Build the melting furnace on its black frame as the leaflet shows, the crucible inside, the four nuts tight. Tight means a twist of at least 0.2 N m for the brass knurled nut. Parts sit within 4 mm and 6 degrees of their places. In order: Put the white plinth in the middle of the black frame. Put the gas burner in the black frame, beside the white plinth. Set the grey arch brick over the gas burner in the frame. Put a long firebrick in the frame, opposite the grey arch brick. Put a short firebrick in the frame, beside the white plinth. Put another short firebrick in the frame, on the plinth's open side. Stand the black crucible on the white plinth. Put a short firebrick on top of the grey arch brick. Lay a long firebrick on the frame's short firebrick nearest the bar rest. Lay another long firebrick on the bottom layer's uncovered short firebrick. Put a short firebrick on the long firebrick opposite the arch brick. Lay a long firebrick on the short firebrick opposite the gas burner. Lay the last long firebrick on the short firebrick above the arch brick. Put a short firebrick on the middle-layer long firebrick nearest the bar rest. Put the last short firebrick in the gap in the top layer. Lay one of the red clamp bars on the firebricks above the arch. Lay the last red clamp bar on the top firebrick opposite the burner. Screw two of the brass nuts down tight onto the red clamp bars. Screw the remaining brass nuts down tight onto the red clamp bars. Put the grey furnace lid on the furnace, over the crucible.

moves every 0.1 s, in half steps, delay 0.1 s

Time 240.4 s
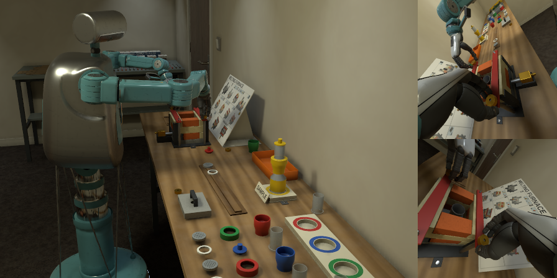C519 R494643739500600501530499595032t516523625i521570626m504570625e473595644 L454643779500600500431500573031t515477624i521430625m504430626e372590820

hold
R500500500498500501500t499504500i500497500m500498500 Lt500497500i500502500m500503500
R499500498497498500500t499506500i500495500m500496500 Lt500495500i500504500m500506500
Ri500495500m500496500 Lt500495500
Rt500503500i500494500m500495500 Lt500496500i500504500m500506500
Rt500500499i500494500m500495500 Lt500501500i500504500m500506500
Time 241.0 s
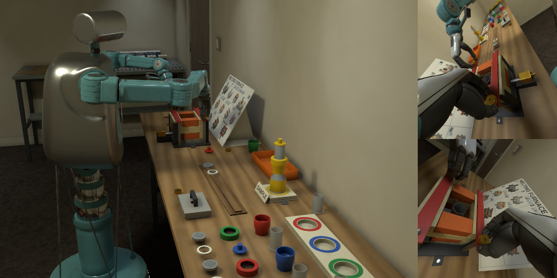C519 R493643738500600499529500596024t515527625i521565626m504565625e473594645 L454643779500600500432500573022t515473624i521434625m504436626e372590820

Ri500499499 L500498500500502500500t500501500i500499500m500503500
R500500500500504500500i500500499m500498500 L500500500500504500500t501490497i499505498m501503498
R500500500500506500500t501512498i500492498m500498499e500492500 L500500500500506500500t502479494i499511496m501506496
R500500500500510500500t502522494i499485496m500495498e500490497 L499500498500510500500t502479494i499512497
R500500500500514500500 L499498498500514500500t502482495
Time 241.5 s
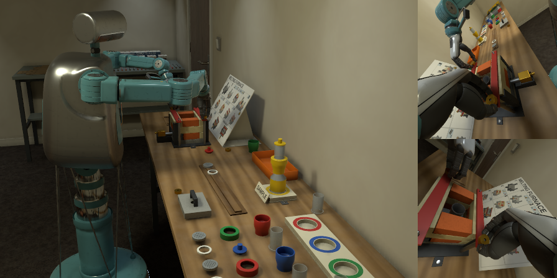C519 R493643739500600500533500594020t514528624i521562626m504563625e473593645 L454643779500600500435500576018t515471624i521435625m504438625e373590820

R502500499500520500500t503521494m500494498 L499498498500520500500t502481494i500512496m500506497
R502500499500526500500t504522493i499486495m500494497 L499498498500526500500t502479493i500514495m500507497
R502500499500530500500t505524492i499485494m501493497 L498500497500530500500t501476491i500516494m500508497
R502500499500532500500t505527491i499483494m501492497 L498498497500530500500t501476491i499517494
R503500498500530500500t506528490i499483493m501491496 L498498497500530500500
